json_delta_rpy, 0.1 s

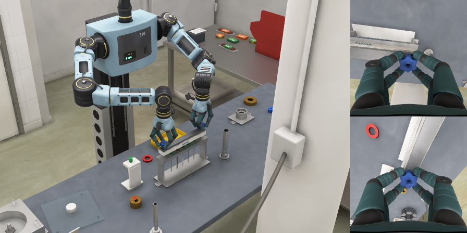R 507 -180 206, 0 0 -100, 94 35 0, 15, tips 19 -15 130, 19 16 131, -19 16 131, -19 -16 131. L 515 37 206, 0 1 -100, -8 100 1, 16, tips 19 15 131, 19 -17 131, -19 -16 131, -19 15 131. Base. Camera 1634 -1195 1269, -61 59 -52, 69 72 0

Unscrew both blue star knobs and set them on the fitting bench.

{"right": {"grip": 0.18, "middle": {"middle_x": 0.0, "middle_y": 1.3, "middle_z": 0.1}}, "left": {"grip": 0.24, "thumb": {"thumb_x": 0.0, "thumb_y": 1.5, "thumb_z": 0.0}, "index": {"index_x": 0.0, "index_y": -1.4, "index_z": -0.5}, "middle": {"middle_x": 0.0, "middle_y": -2.0, "middle_z": -0.5}, "ring": {"ring_x": 0.0, "ring_y": 2.6, "ring_z": 0.0}}}
